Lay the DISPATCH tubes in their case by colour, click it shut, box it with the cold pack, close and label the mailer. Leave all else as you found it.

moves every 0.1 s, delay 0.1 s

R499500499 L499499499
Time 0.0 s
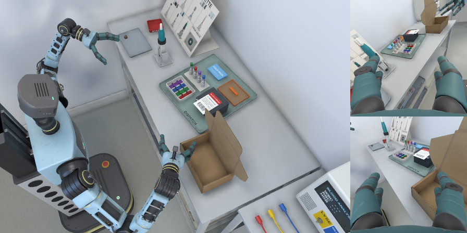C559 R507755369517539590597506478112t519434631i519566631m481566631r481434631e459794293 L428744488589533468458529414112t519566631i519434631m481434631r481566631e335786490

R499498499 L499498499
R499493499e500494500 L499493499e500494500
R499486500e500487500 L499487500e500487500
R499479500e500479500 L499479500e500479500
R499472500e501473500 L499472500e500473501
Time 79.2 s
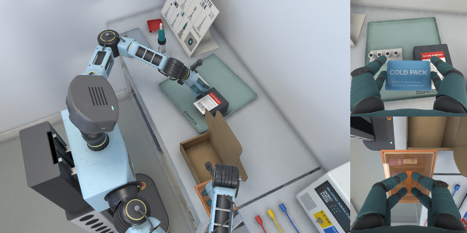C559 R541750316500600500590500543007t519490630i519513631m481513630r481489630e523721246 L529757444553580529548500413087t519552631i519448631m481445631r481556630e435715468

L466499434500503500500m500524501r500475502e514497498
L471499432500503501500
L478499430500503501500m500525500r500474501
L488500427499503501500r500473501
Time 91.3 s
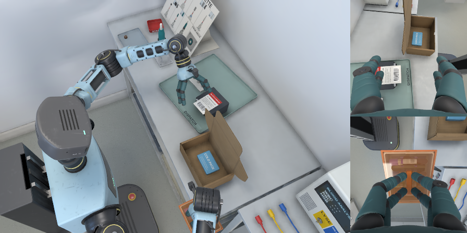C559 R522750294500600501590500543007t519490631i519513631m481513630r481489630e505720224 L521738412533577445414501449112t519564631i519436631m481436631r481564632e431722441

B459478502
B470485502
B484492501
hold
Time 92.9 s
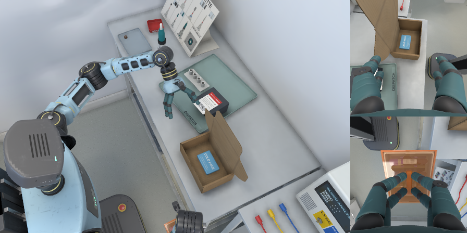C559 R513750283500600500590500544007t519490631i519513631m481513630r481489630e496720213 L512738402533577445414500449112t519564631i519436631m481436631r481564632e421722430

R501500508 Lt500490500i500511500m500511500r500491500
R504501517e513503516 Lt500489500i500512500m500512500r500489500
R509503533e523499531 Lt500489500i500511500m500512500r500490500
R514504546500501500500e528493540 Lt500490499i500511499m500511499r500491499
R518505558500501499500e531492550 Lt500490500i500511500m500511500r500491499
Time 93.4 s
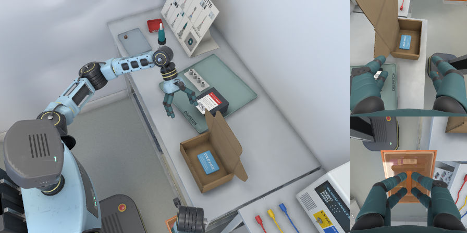C559 R515751289499600500590501544007t519490631i519513631m481513630r481489630e502721220 L512738401533577445414501449088t519552632i519448631m481449631r481554632e421722430

R519506564e530487557 Lt500489500i500511500m500512500r500490499
R520507567e527487562 Lt500488500i500512500m500512500r500489500
R520507568500501499500 Lt500489500i500511500m500512500r500488500
R521506568 Lt500489500i500512500m500512500r500488500
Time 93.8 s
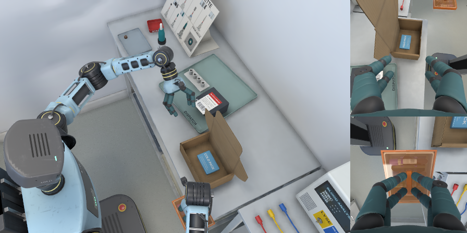C559 R522753308499600500590501543007t519490631i519513631m481513630r481489630e511717238 L512738402533577445414500449060t519538631i519461631m481462631r481542631e422722430

R521506569501501498500i500487494r500512496 Lt500488500i500512500m500512500r500488500
R521507569501501498500 Lt500489500i500512500m500511500r500488500
R521507569 Lt500494500i500506500m500505500r500489500
R520507569 Lt500497500i500505500m500504500r500494500
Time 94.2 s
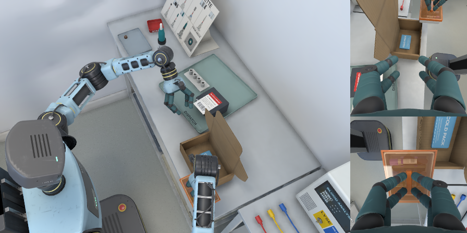C559 R529756330500600499591501542007t519489631i519512631m481512630r481489631e514716260 L512738402533577445414500449033t519524631i519475631m481475631r481528631e422722430

R520507568501501498500 Lt500498499i500502499r500498499
R519507565 Lt500499500i500502500r500498500
R518506561
R515504549
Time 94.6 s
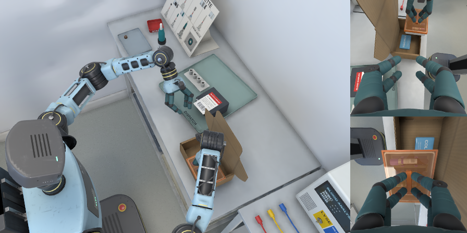C559 R536758351500600499591501541007t519489631i519512631m481512630r481489631e509715283 L512738402533577445414500449028t519522631i519478631m481478631r481523631e421722430

R511503536
R506501520
R503500509
hold
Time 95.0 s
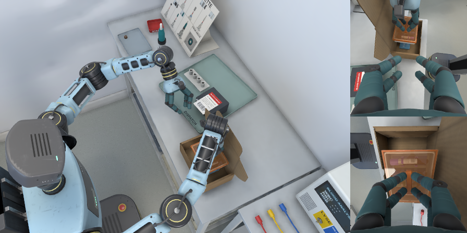C559 R539759363501600499591500541007t519489631i519512631m481512630r481489631e502713296 L512738402533577445414500449028t519522631i519478631m481478631r481522631e422722430

hold
hold
hold
hold
Ri500488495m500488495r500513494
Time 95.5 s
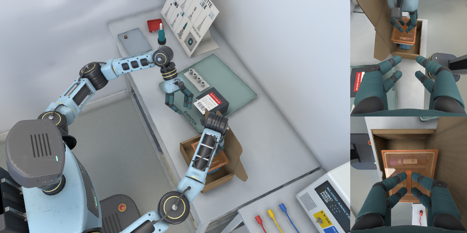C559 R540759363501600500591499541007t519489631i519512631m481512630r481489631e502713296 L512738402533577445414500449028t519522631i519478631m481478631r481522631e421722430

R499499497 L499499498
R499499496 L499499497
hold
hold
R498499497500501500500
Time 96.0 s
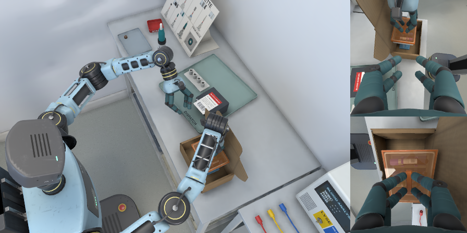C559 R540759363501600500591499541007t519489631i519512631m481512630r481489631e503713296 L512738402533577445414500449028t519522631i519478631m481478631r481522631e421722430

hold
hold
hold
hold
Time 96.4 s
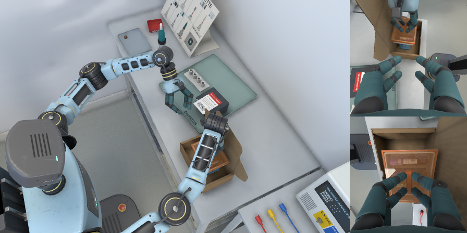C559 R539760363501600499591499540007t519489631i519512631m481512630r481489631e503713295 L512738402533577445414500449028t519522631i519478631m481478631r481522631e421722430

R500507500499500502500
R501516501497500504500
R500531501496501504500
R499540499497501503500
R497541498
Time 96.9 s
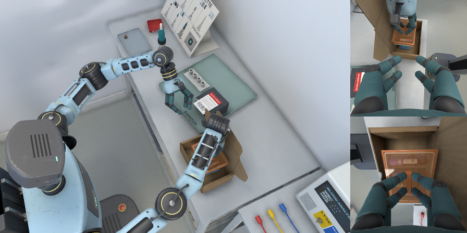C559 R540765364497600497592504540007t519489631i519512631m481512630r481489631e498715302 L512738402533577445414500449028t519522631i519478631m481478631r481522631e421722430

R497536496499500501500
R498526496
R498518497
R498510498 L499499499
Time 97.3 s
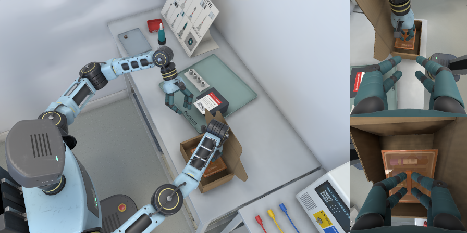C559 R540777363496600495592506540007t519489631i519512631m481512630r481489631e496720304 L512738401533577445414500449028t519522631i519478631m481478631r481522631e421722430

hold
R498501497
hold
hold
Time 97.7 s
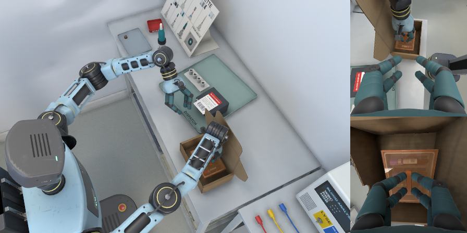C559 R540778363496600495592505540007t518489631i519512631m481512630r481489631e496720304 L512738401533577445414500449028t519522631i519478631m481478631r481522631e422722430

hold
Rt500506497i500492497m500491497r500510495
Rt500502499i500497499m500497499r500504498
Rt500499500i500501500m500501500r500499500
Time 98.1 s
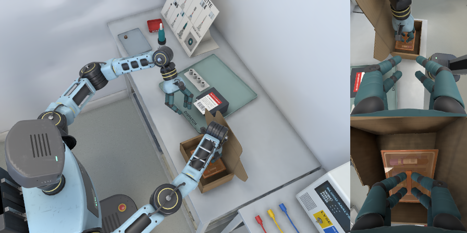C559 R540779363496600495592505540007t518489631i519512630m481513631r481489631e496720304 L512738401533577445414500449028t519522631i519478631m481478631r481522631e422722430

Rt500497500i500503500m500503500r500497500
Rt500496500i500505500m500504500r500496500
hold
Rm500501500
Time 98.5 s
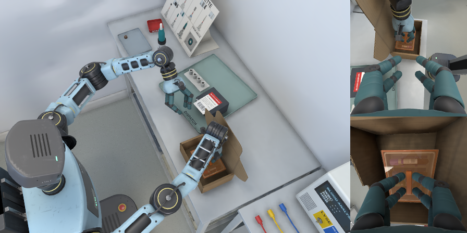C559 R539779363496600495592505540014t518485631i519515630m481516631r481485631e496720304 L512738402533577445414500449028t519522631i519478631m481478631r481522631e422722430

Rt500499500i500504501m500499500
Rr500499500
hold
Ri500504501
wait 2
R498491497i500504501 L507499501
R497480497 L516499504
R493463494501498500500t500499500i500501501m500501500r500499500 L530499508
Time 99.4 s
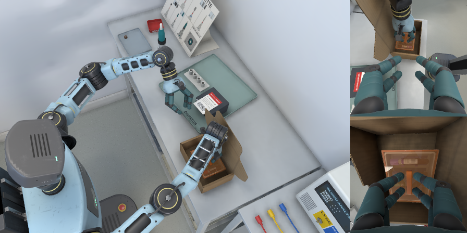C559 R539778363496600495592505540019t518484631i519519631m481516631r481484631e497720303 L513738402533577445414500449028t519522631i519478631m481478631r481522631e423722429

R488451489502495500500i500498500 L542500511
R486446481505484501500t500499500r500499500e531485457 L550500514
R487447475508472502500m500501500 L552500514
R490453471510462502500 L544500511
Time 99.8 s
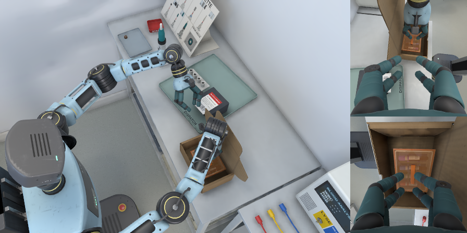C559 R537764361497600498588504548019t518483631i519518631m481516631r481483631e505716291 L526738406533576444414500449028t519522631i519478631m481478631r481522631e438718421

R493458470512457502500 L532500508501498499500
R496462470513455501500m500501500 L518499504
R499465471513455499500 L508499502
R501468473513454498500
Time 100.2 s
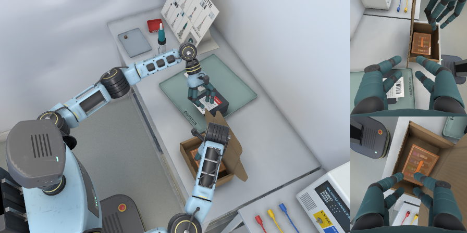C559 R535751352494599509559496581019t518483631i519518631m481517631r481483631e511714276 L536738409533576445414500448028t519522631i519478631m481478631r481522631e447713413

R504471475514455496500
R507474476514455495500e505497470
R510476477514456494500e503497471
R512479478515456492500
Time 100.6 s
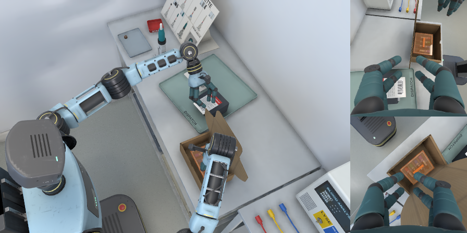C559 R536742345492598520514481597019t518483631i519518631m481518631r481483631e513713266 L537738409534576445415501448028t519522631i519478631m481478631r481522631e448713412

R513482479515456491500
R516484481515456490500
R518487482515457488500
R521489483516458487500
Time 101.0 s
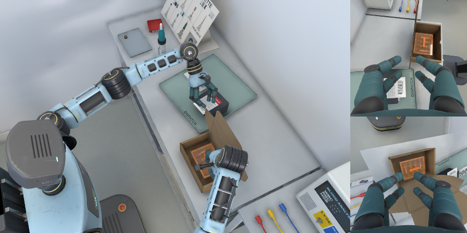C559 R541736339489594531466467588019t518483631i519518631m481518631r481483631e514714259 L537738409534576445415501448028t519522631i519478631m481478631r481522631e448713412

R523492484517458485500
R525495484517459484500
R527498486517459483500
R530500487517460481500
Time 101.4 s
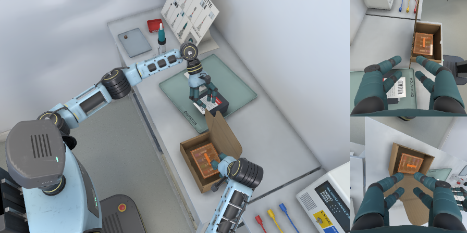C559 R548733334486590542427462557019t518483631i519518631m481518631r481483631e514716255 L537738409534576445415501448028t519522631i519478631m481478631r481522631e448713412

R532503489517461480500
R534506490518462479500
R536508490518463478500
R536510491518465478500
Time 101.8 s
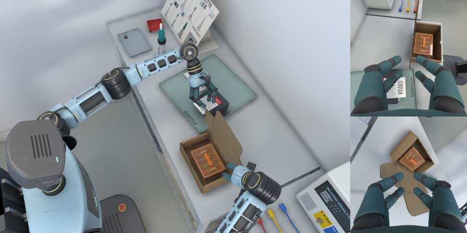C559 R558734331484584552405472514019t518483631i519518631m481518631r481483631e514717256 L537738409534576445415501448028t519522631i519478631m481478631r481522631e447713412

R535511493516468478500
R528510495513475482500
R521507497510482486500
R511504498506489491500
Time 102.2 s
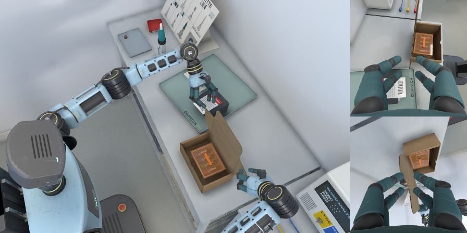C559 R569737329482578560403494478019t518483631i519518631m481518631r481483631e514716262 L537738409534577445415501448028t519522631i519478631m481478631r481522631e447713412

hold
hold
hold
hold
